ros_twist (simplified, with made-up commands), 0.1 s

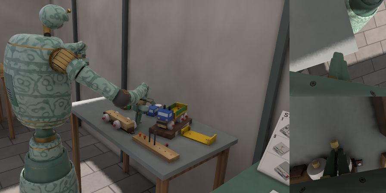R 473 -273 32, -20 0 -98, 2 -100 0, 5. L 393 326 223, -17 -30 -94, -87 49 0, 0. Base. Camera -384 -1382 658, 60 74 -31, 78 -62 4

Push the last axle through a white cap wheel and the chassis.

right_twist: {linear: {x: -0.007, y: 0.003, z: 0.003}, angular: {x: 0.00, y: 0.00, z: 0.00}}
right_gripper: {position: 0.000}
left_twist: {linear: {x: 0.000, y: 0.000, z: 0.000}, angular: {x: 0.00, y: 0.00, z: 0.00}}
left_gripper: {position: 0.000}
cmd_vel: {linear: {x: 0.000, y: 0.000}, angular: {z: 0.00}}
